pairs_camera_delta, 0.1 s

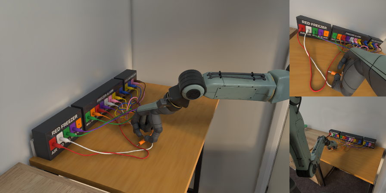R -6 146 840, -20 95 24, -65 -31 69, 7, tips 22 37 128, 24 75 130, 8 52 90, -13 48 80. Camera 494, 0 -91 -41

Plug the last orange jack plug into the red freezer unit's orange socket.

position x=+0 y=+11 z=+4 rotation rx=+0.0 ry=+0.0 rz=+0.1 grip=+1 thumb thumb_x=+0 thumb_y=+1 thumb_z=+0 index index_x=+0 index_y=+0 index_z=+0 middle middle_x=+0 middle_y=+0 middle_z=+0 ring ring_x=+0 ring_y=+0 ring_z=+0
